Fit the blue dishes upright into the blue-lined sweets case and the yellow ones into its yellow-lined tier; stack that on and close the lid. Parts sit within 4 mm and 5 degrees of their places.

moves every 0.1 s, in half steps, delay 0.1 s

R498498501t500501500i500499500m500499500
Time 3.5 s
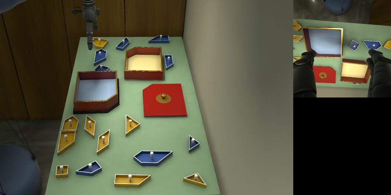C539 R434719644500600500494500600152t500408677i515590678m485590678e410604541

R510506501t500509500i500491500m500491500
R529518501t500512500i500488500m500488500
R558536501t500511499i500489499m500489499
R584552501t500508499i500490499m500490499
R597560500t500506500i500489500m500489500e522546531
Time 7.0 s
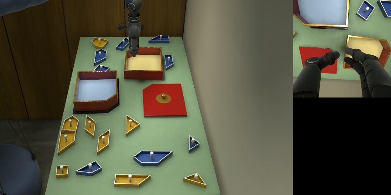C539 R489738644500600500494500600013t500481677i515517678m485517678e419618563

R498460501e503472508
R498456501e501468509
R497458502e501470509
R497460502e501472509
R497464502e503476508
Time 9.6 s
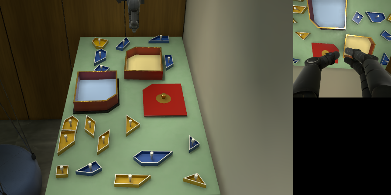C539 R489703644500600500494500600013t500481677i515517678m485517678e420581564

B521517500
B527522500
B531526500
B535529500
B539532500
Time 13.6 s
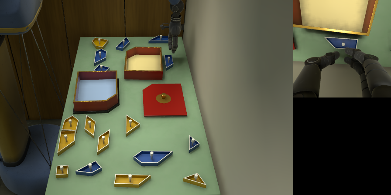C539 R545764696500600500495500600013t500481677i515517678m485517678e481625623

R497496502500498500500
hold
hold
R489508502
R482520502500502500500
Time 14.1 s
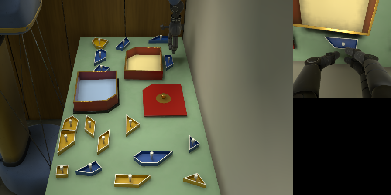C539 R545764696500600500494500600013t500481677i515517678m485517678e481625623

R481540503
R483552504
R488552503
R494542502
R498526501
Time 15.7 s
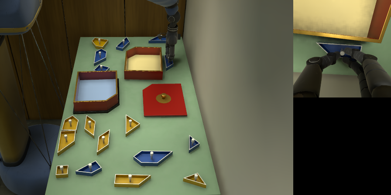C539 R541779696500600500495500600006t500484677i515516679m485510678e480636624

Rt500505499i500495499m500500499
hold
hold
R498494501i500495498
R498486501
R498462501
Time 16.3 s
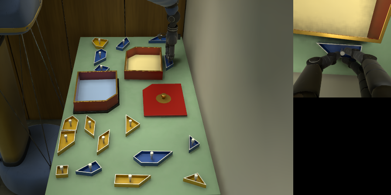C539 R541779696500600500495500600004t500486676i515515679m485509678e480636624

R498436501i500496498e504456495
R498418501
R497416502
R497432502
R497456499
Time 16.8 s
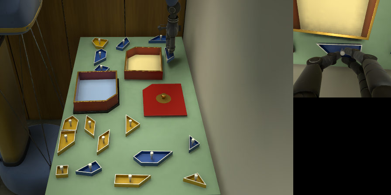C539 R541764697501600500495500600004t500486676i515515679m485509678e482624620

R498478501
hold
hold
hold
R497496502
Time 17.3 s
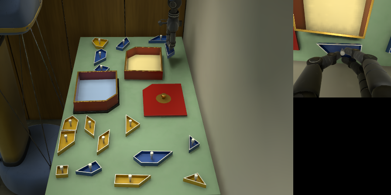C539 R542758696500600500495500600004t500486676i515515679m485509678e482620619

hold
R497496502
R497496502
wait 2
R477496482500492500500
R455496460500484500500
R434496433500474500500
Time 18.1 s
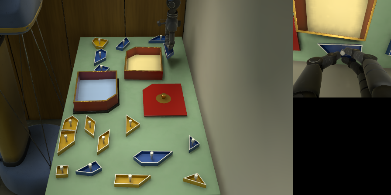C539 R538758694500600500491500600003t500486676i515515679m485509678e482619616

R417496418500466500500e503462408
R409496409501462502500e499456406
R406498408499460503500
R406496408499460503500
R404500409499462503500e490474417
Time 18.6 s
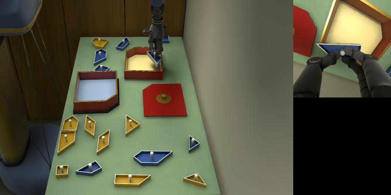C539 R517758671501600500459500591003t500486676i515515679m485509678e483608591

R406498408499462503500e486470419
R407496410499462503500e484472423
R407498410499460503500e481476422
R407498410499460503500e479482423
R407498410499462503500e477482422
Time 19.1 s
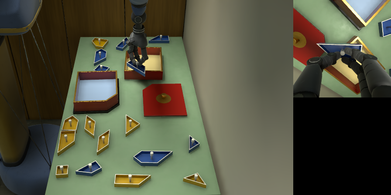C539 R492758646500600500430500571003t500486676i515515679m485509678e479600569

R408496411499462503500e474482422
R407498410499462503500e472486426
R407498410499462503500e469488425
R407496410499462503500e465492418
R408496411499462503500e462496418
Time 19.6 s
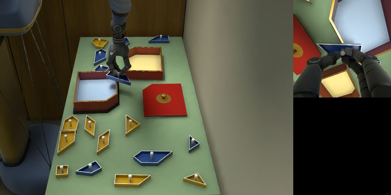C539 R468758621499600500409499542003t500486676i515515679m485509678e472595548

R407498410499462503500e460496421
R407498410499462503500e453502414
R409498413501462502500e437518390
R411498416501464502500e423538376
R425498431498470501500e421556380
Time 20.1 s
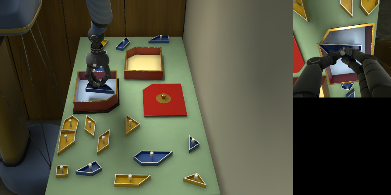C539 R444758597498600500400498508003t500486676i515515679m485509678e459595523

R445498450498478501500e424560395
R469498474498488501500e450542437
hold
hold
R499496506
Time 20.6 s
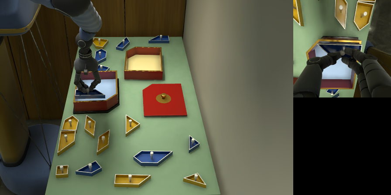C539 R434759587498600500400498494003t500486676i515515679m485509678e445606503

hold
R499500503499500498500e491514489
R504506510e491528486
R502524506499500498500e482556476
R500540500
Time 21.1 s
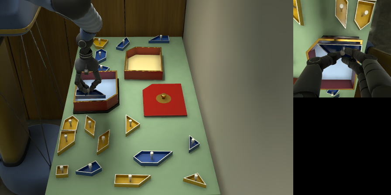C539 R435760588498600499400498494003t500486676i515515679m485509678e445608503

R495546496
R496538498e458582456
R497532499501500497500e445592450
R495532496e454574461
R497524499e470550479
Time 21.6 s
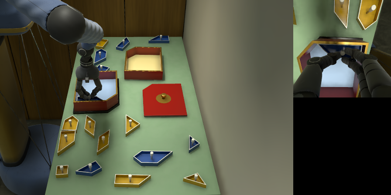C539 R435771587499600499400499494003t500486676i515515679m485509678e440627497

R498512501e475530480
R498506504e479522482
R499502503e479518482
R498500501
hold
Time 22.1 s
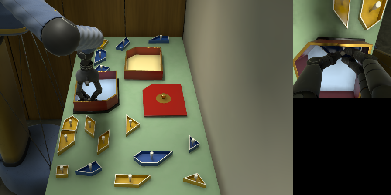C539 R435775587499600499400499494003t500486676i515515679m485509678e435636493

hold
R497496502
R496494500500502500500
hold
R498498501500502500500
R498500501
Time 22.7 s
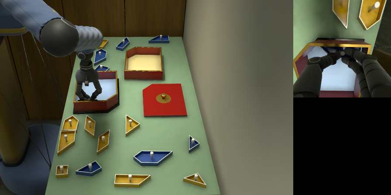C539 R435774587499600499400499495003t500486676i515515679m485509678e434636493

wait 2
Ri500497499
Rt500501500i500499500
Rt500499500i500501500m500501500
Rt500498500i500502500m500503500
Rt500496500i500503500m500504500
Ri500503500m500504500
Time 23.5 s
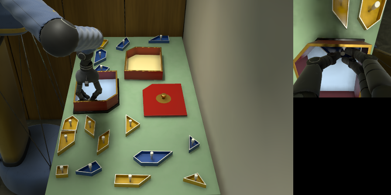C539 R435775587499600499400499495006t500485677i515517679m485510677e434636493

Ri500501500m500505500
Rm500504500
Ri500499499m500504500
hold
Rm500501501
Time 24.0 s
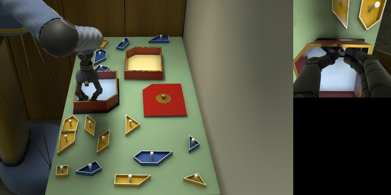C539 R435775587499600499400499495013t500482677i515518679m485516677e434636493

hold
hold
R497488502
R500476500
R511450495500506500500
R529432489500514500500
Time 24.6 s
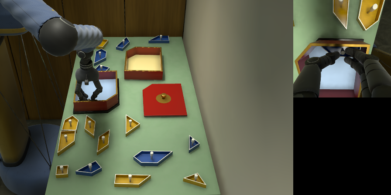C539 R435772586499600499400499496013t500482677i515518678m485517678e434635492

R568448469499532498500e469458470
R604480448499548498500e468472475
R625496439500556500500e473478477
R627498438499556498500e483486485
R625498439499556498500e490496492
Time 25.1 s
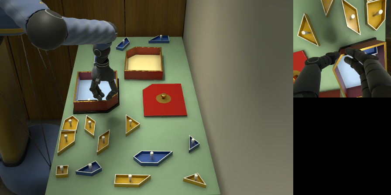C539 R459763575499600500405499532013t500482677i515518678m485517678e428626486

R625498439500556496500e497498499
R625496439500556496500e505500504
R622496439500556496500e514500510
R622498439500556496500e519504514
R623496441500556496500e528504522
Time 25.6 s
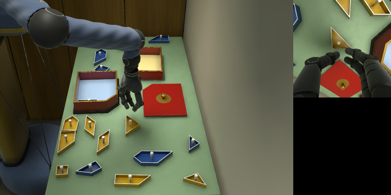C539 R493764558501600500434500575013t500482677i515518678m485517678e428625487

R623498441501556497500
R625498439501556497500
R622496439500556496500
R625498439500556496500e549520547
R622498439498556497500e555522557
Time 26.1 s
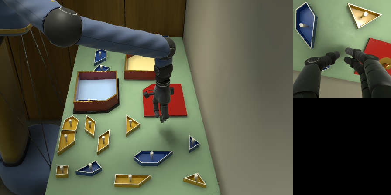C539 R527764541502600501481499598013t500482677i515518678m485517678e437627495

R625498439498556497500e563530569
R621500440500556496500e568534578
R620498443500554496500e576524597
R599496454500544496500e569530594
R570496468498532497500e555536583
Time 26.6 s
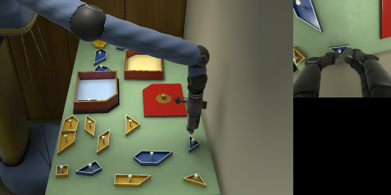C539 R560764525503600501531498595013t500482677i515518678m485517678e454633514

R531496482498518497500
hold
hold
hold
R498498504
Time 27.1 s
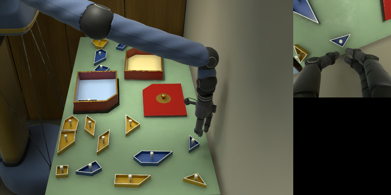C539 R567764521505600501542497591013t500482677i515518678m485517678e460636522

hold
R493502504499500503500
R482510505499500506500
R474526504499500506500
R471546502499502506500
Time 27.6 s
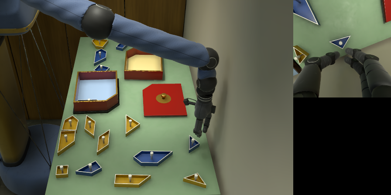C539 R565766522502600500542499591013t500482677i515518678m485517678e461637523

R475556502
R487550501
R494538502
R498520504500500500500
R496508505
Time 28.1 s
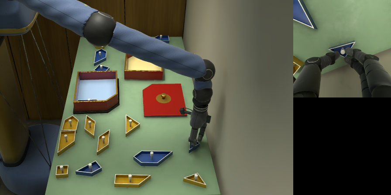C539 R562779522500600500543500591013t500482677i515518678m485517678e461645526

hold
hold
R496496500
hold
Rt500505500i500495500m500494500
hold
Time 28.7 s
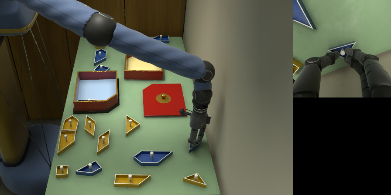C539 R561780522500600500542500591013t500482677i515518678m485517678e461646527

Rt500505500i500495500m500494500
Rt500500499i500500499m500494500
Rt500502499i500498499m500498499
Rt500504498i500496498m500498498
Rt500504499i500496499m500500499
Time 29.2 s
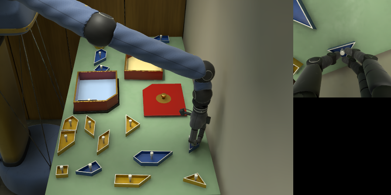C539 R561780522500600500542500591005t500485676i515516678m485509678e461646527

hold
hold
Rt500502499
hold
R495492503
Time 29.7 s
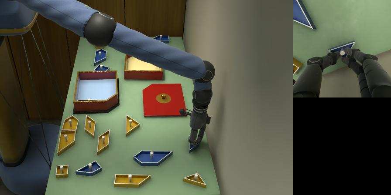C539 R561780522500600500542500591003t500486676i515515678m485509677e461646527

R495484503
R496460500
R496434500
R497416502
R497414502e503458493
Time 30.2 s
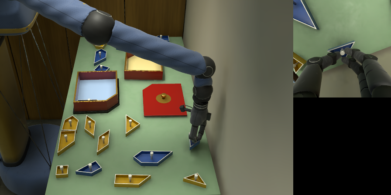C539 R561773522500600500542500591004t500486676i515515678m485509677e460641523

R495432503e508468502
R497454502e508482509
R498476504
hold
Rt500503499
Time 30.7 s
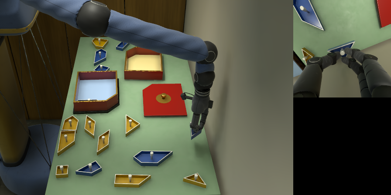C539 R561758522500600500542500591003t500486676i515515678m485509677e458631519

hold
R492494505i500496499
R476494518
R455496533500498500500
R427496553
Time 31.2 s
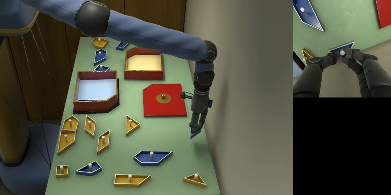C539 R560758523500600500543500590003t500486676i515515678m485509677e457631517

R406496572
R396496578501498502500
R395496581503496501500e459498455
R397496580e464500461
R396498578503498501500e471502469
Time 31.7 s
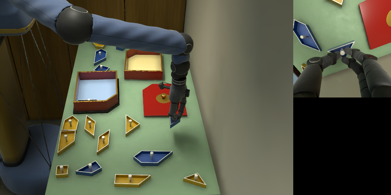C539 R536758541501600500541500591003t500486676i515515678m485509677e444629501

R396498578502496503500
R394498579
R397498580501498502500
R396498578503498501500
R397498577e486508490
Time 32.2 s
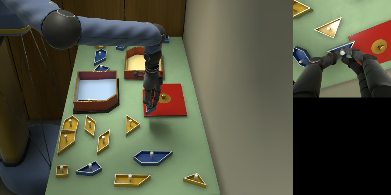C539 R509758561501600500538500592003t500486676i515515678m485509677e436629493

R396498578502496503500e496506498
R397498580e501512502
R397500580501498502500e506512506
R398498579501498502500
R398496579501496502500
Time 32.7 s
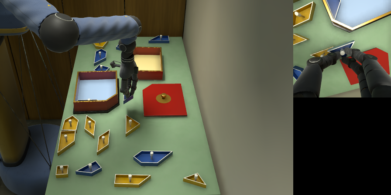C539 R482758582501600501536499593003t500486676i515515678m485509677e435631493

R397496577
R397498577501498502500e527520528
R397498580501498502500e536520539
R398498579501496502500e541522545
R398496579e556504562
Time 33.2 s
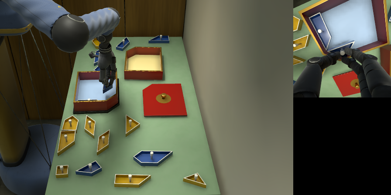C539 R455758602501600501534498594003t500486676i515515678m485509677e443636501

R396498578501498502500e566498581
R397496580500498500500e569512589
R402498574500496500500e561528592
R423502558e553512583
R450504537e540490562
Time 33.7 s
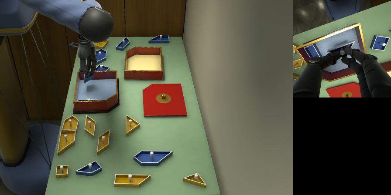C539 R428758622502600502532498595003t500486676i515515678m485509677e461640525

R476502518501500502500e516484525
hold
hold
hold
hold
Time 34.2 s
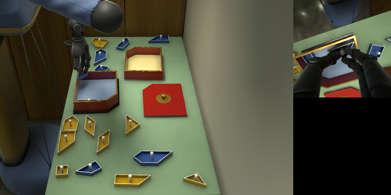C539 R421759627501600502531497595003t500486676i515515678m485509677e467638535

R498498504t500502500
hold
R498500504
hold
hold
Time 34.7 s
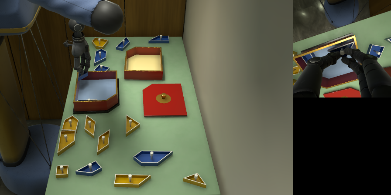C539 R421759627501600503531497595003t500486677i515515678m485509677e467639535

hold
R497506502497502499500
R497518502494502499500
R493534504
R492544505
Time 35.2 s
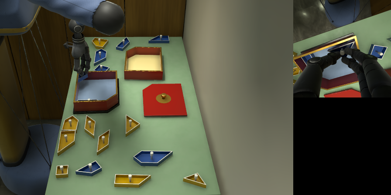C539 R421762627501600500532499595003t500486677i515515678m485509677e468640537

R493540504
R497534502
R497528502
R497526502e491516489
R497518502
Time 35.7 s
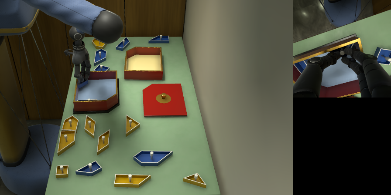C539 R420773628501600500532500595003t500486677i515515678m485509677e466649538

R494510502
R496504500
R498502501
hold
hold
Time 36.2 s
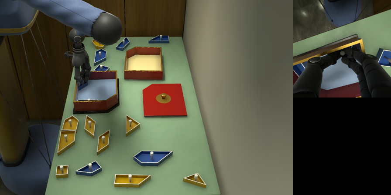C539 R420775627501600500532499595003t500486677i515515678m485509677e466651538

Rt500501499i500498499
Rt500501500i500499500
Rt500498500i500502500m500502500
Rt500497500i500503500m500503500
Rt500495500i500504500m500505500
hold
Rt500496500i500501500
Rt500497501i500499500
hold
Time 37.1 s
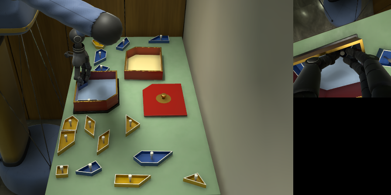C539 R420775628501600500532499595012t500481677i515519679m485514677e466651538

Rt500498501
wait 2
R497492502
R497482502
R497460502
R498442501t500501500m500502501
R498440501i500499500m500503501
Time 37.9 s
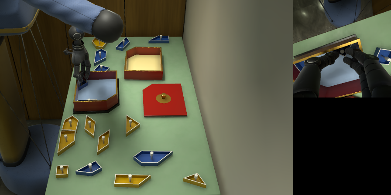C539 R420770628501600500532499595014t500480677i515518679m485514677e466649538

R497452502
R499472503
Rm500501500
hold
hold
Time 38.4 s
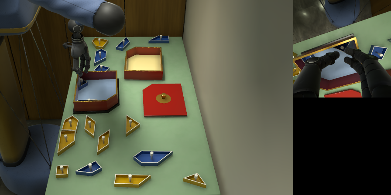C539 R420762628501600500532499595014t500481677i515517679m485517678e468642539

R497498502
hold
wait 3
B499504503
B496515510
R496496505 B492529520
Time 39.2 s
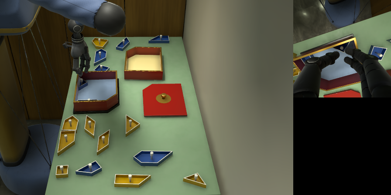C539 R420762629501600501531499595014t500481677i515517679m485517678e468642540

Re496494490 B488541529
B486550535
B484554537
B485552536
B487545532
